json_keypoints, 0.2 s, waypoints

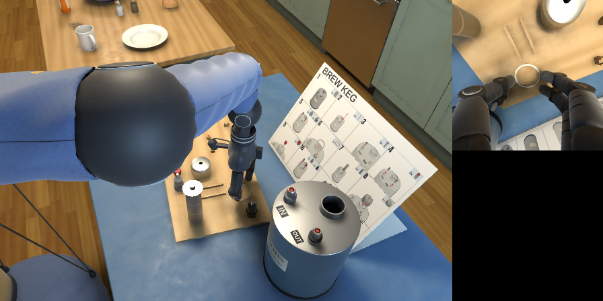R 811 -63 48, 0 0 -100, 44 90 0, 48, tips 0 -36 176, 15 35 178, -15 34 178. Base. Camera 651 -658 845, 13 67 -73, 98 -19 0
{"arm": {"points": [811.5, -63.0, 168.5, 796.5, -93.7, 48.5, 826.4, -32.8, 48.4], "thumb": [0.0, -35.9, 176.5], "index": [15.2, 34.8, 177.8], "middle": [-15.2, 34.3, 178.0]}, "base": [0.0, 0.0, 0.000]}

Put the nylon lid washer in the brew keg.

{"arm": {"points": [811.2, -63.6, 162.9, 796.1, -94.5, 43.0, 826.1, -33.2, 42.8], "thumb": [0.0, -36.1, 176.6], "index": [15.2, 33.8, 177.8], "middle": [-15.2, 34.6, 178.0]}}
